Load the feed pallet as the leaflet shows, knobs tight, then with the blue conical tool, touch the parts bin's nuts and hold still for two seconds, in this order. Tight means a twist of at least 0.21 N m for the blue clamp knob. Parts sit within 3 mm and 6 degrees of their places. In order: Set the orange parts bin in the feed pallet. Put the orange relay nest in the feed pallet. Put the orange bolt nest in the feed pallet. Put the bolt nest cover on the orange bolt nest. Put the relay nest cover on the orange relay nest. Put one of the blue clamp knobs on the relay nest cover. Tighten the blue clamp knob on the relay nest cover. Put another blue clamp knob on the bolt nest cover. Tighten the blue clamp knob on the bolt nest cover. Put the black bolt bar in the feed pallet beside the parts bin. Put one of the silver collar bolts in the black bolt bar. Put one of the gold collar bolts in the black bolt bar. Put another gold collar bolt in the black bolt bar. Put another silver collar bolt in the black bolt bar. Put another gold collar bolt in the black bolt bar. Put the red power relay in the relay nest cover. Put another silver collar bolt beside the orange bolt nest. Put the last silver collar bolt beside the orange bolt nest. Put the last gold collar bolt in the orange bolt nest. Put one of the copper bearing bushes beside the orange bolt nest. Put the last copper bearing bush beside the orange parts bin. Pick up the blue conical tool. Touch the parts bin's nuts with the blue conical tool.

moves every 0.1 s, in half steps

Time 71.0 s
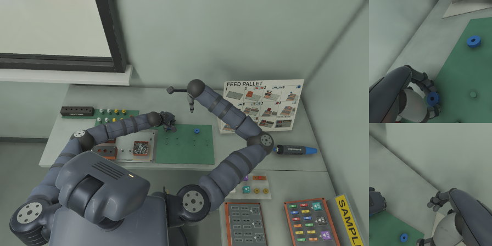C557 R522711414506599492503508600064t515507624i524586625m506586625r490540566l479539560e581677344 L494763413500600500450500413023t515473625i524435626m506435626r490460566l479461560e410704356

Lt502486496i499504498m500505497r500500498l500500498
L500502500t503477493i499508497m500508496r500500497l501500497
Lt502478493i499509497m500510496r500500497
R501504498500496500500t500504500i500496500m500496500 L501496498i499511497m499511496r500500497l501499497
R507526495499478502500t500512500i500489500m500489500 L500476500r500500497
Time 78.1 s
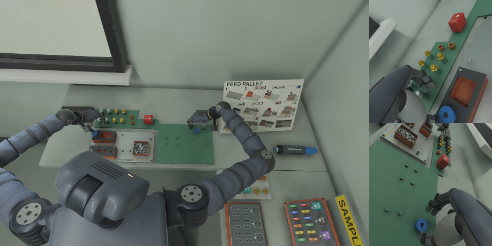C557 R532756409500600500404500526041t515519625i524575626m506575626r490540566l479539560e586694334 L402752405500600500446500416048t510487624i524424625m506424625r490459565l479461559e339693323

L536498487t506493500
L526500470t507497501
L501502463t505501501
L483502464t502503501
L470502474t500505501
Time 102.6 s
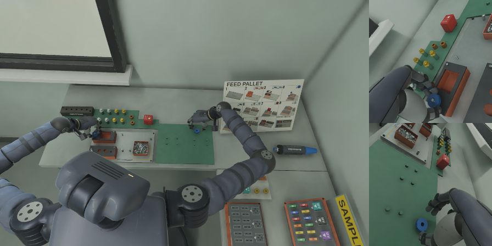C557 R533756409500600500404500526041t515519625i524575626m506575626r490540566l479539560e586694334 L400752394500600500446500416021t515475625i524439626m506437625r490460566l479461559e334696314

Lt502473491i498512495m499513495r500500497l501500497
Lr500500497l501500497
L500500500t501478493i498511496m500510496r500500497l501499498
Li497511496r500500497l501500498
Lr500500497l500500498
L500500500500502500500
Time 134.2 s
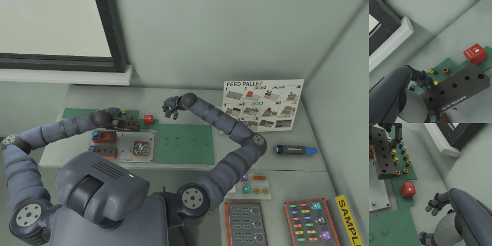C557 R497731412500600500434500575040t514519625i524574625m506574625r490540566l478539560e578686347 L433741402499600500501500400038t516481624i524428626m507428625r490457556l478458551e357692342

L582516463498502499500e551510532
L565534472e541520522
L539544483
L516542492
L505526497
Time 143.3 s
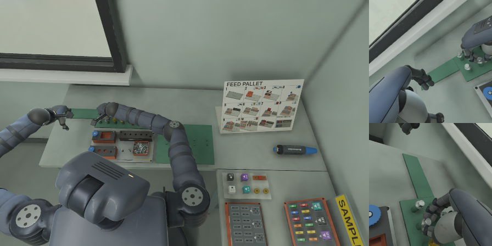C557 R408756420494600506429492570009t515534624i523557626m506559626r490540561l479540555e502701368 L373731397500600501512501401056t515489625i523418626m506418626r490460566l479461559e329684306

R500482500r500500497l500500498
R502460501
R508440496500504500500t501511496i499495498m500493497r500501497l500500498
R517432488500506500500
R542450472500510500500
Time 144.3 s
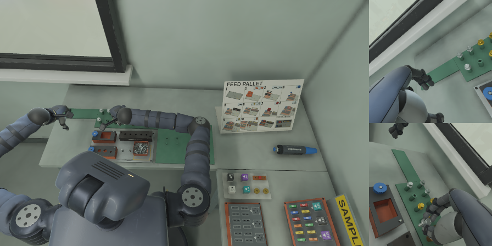C557 R433741404495600508443491582009t515535624i523557625m506559626r490542556l478542551e528696371 L373731397500600501512501401056t515489625i523418626m506418626r490460566l479461559e329684306

R567502456498514499500e561502490
R557504463498512499500e550496491
R541514474498508499500e535504492
R525522484498504499500
R511516493
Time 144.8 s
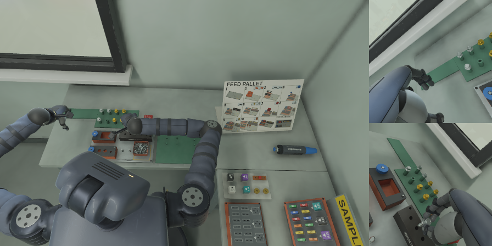C557 R444744397496600508450491586009t515535624i523557625m506559626r490542556l478542551e540697368 L373731397500600501512501401056t515489625i523418626m506418626r490460566l479461559e329684306

hold
hold
R501500498
R501500498
R500502497508500496500
R498506493515500494500
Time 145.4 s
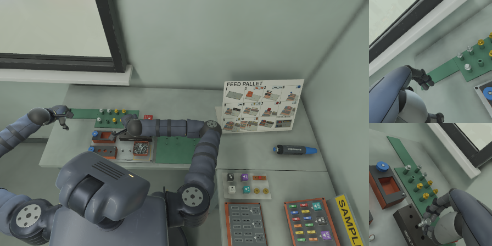C557 R444745396498599511450489586009t515535624i523557625m506559626r490542556l478542551e540698368 L373731397500600501512501401056t515489625i523418626m506418626r490460566l479461559e329684306

R498506493512500494500
R500506497
R500506500
R502508501
R501510498
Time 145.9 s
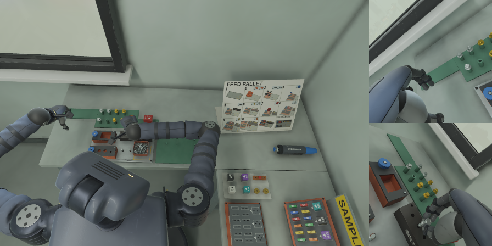C557 R444747396499599515450487585009t515535624i523557625m506559626r490542556l478542551e538699368 L373731397500600501512501401056t515489625i523418626m506418626r490460566l479461559e329684306

R501510498
R500510500
R500510500
hold
hold
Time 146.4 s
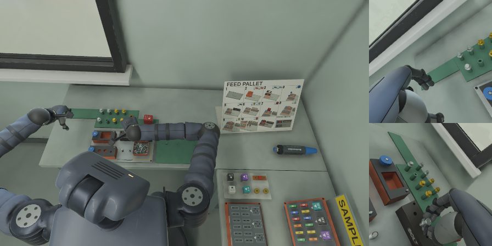C557 R444749396500599515450487585009t515535624i523557625m506559626r490542556l478542551e538700368 L373731397500600501512501401056t515489625i523418626m506418626r490460566l479461559e329684306

hold
R500510500
R500520500 L506502502t500496500i500504500m500505500
R500520500 L529510515500502500500t500488500i500511500m500512500
R500512500t500508498i500496499m500494497 L556518529502504501500t500488500i500512500m500513500e522506550
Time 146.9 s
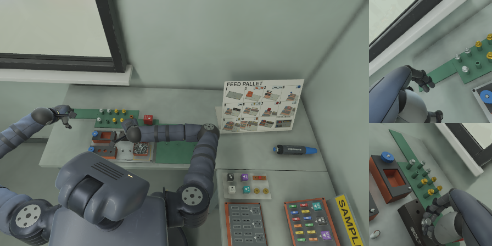C557 R444752396500599515450487585009t515535624i523557625m506559626r490542556l478542551e538702367 L377732399500600501511501401040t515481625i523425626m506427626r490460566l479461559e330685308

Rt500503499i500499499m500498499 L579524539504506501500t500489500m500506500e532510566
Rt500499500i500501500m500501500 L588526544506506499500t500497500i500506500m500505500e538512571
Rt500498500i499502500m500502500 L588528544504506501500t500496500e544520570
R503494500t500497500i499503500m500504500 L588528544504506501500t500495499i500504499m500505499e551522571
R504476501t500497500i500503500 L586528542506506499500t500498500i500501500m500501500
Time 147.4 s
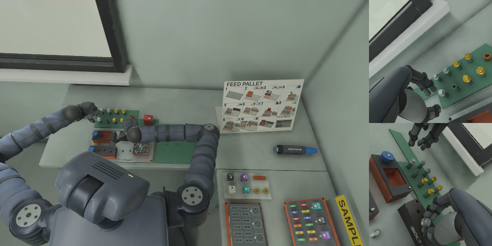C557 R445752396500599515450487585015t515532624i523561625m506562626r490542556l478542551e539702367 L401740411500600504505504400022t515472624i523434625m506435625r490460566l479461559e341689327

R515456504t500499500e518470504 L585526541506506499500m500499500
R541454512i500502500m500502500r500499502l500499501e541462497 L576526537504506501500i500499500
R571464520t500499500i500502500m500501500r500500504l501498503 L562526531504506501500
R587470525r500499503l501498506 L542528521
R593472527r500499506l500499504 L525530510503502500500
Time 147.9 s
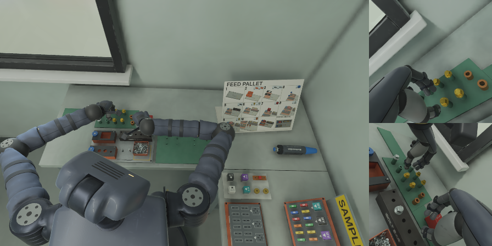C557 R461741401499599515450487585019t515530624i523564625m506564626r490541560l478540555e552695364 L418748419500600507500507400024t515473625i523434625m506433626r490460566l479461559e354694340

R595472529l500500502 L509520502
R592472529r500499505l500500502e577472457 L500506500
R590472528r500500502e571468454
R589474526r500500502e566472452 L500500500
R581478523l501500501e553482455
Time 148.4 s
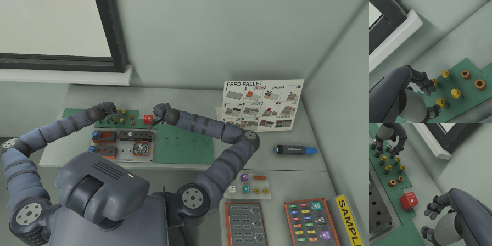C557 R486734408499599515450487585019t515530624i523564625m506564626r490540566l478540558e573688351 L419750420500600508500508400024t515473625i523433625m506433626r490460566l479461559e355696340

R568480520e544484461
R553486516500500500500l501500501e532484469
R540488514e524490476
R522494507l500499501
hold
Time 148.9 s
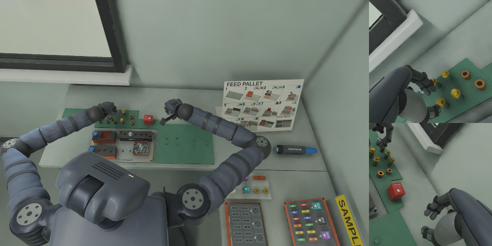C557 R497731411499599515450486585019t515530624i523564625m506564626r490540566l479539559e581685344 L419750420500600508500508400024t515473625i523433625m506433626r490460566l479461559e355696340

hold
hold
L500510500
L500520500
L500524500
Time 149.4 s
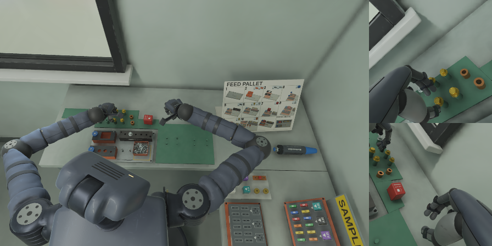C557 R497731411499599515450486585019t515530624i523564625m506564626r490540566l478539560e581685344 L419753420500600508500508400024t515473625i523433625m506433626r490460566l479461559e356698340

L499522502t500494500i500504500m500505500
L500518500i500505500m500506500
L501512498t500494500i500505500m500506500
L500506500t500494500i500505500m500506500
L500504500t500499500i500505500m500506500
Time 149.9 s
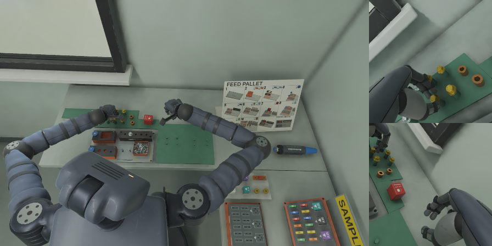C557 R497731411499599515450486585019t515530624i523564625m506564626r490540566l478539560e581685344 L419756420500600508500508400011t515466625i524440626m506441626r490460566l479461559e356700340

Li500505500m500506500
Lt500498499i500502500m500502499
Lt500491498i500501499m500503498
Lt500489497i499503498m500504497r500500497l500499498
Lt500488497m500506497l501500497
Li499505499m500508497r500500497l501500497
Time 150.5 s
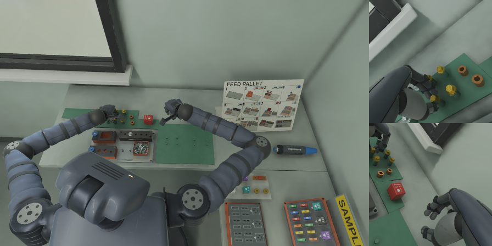C557 R497731411499599515450486585019t515530624i523564625m506564626r490540566l478539560e581685344 L419756420500600508500508400008t515465625i524442625m506441626r490460564l479461558e356700340

L500500500t501488496m500509496r500500497l501499498
L498484499i499505498r500500497l500500498
L500462500t501489497i499504498m499508496r500500497l500500498e495474503
L504440495t500491498i499503499r500500497l500500498
R501498498 L511430486l500499498
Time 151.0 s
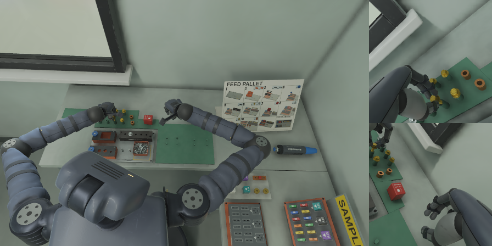C557 R497731411499599515450487585019t515530624i523564625m506564626r490540566l478539560e581685344 L419749419500600508500508400008t515465625i524443625m506441626r490460559l479460554e355695340

L528446464r500499498l500499498
L546468442t501491497
L553486432t501490497r499499498l500499499
L555496434t501489496i499504498r499499499l500499499e513500510
L550504440500502500500t500488496i499505498m500509496
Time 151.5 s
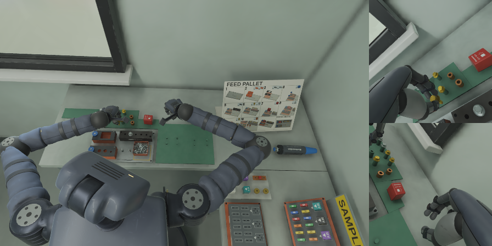C557 R497731411499599515450487585019t515530624i523564625m506564626r490540566l478539560e581684344 L430740404500600508500508400007t516465625i523443625m506441626r490458557l478459552e356693342

L542508449r500499499
L527520465500500500500
L515526481r500499499
L506518492
hold
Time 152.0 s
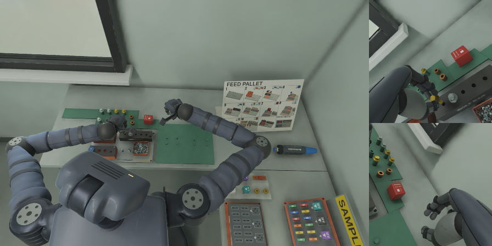C557 R497731411499599515450487585019t515530624i523564625m506564626r490540566l478539560e581684344 L437745396500600509500509400007t515464625i523443625m506441627r490457556l478458551e359697343

hold
hold
L501500498503500510500
L502502497506500518500
L505502497506500512500
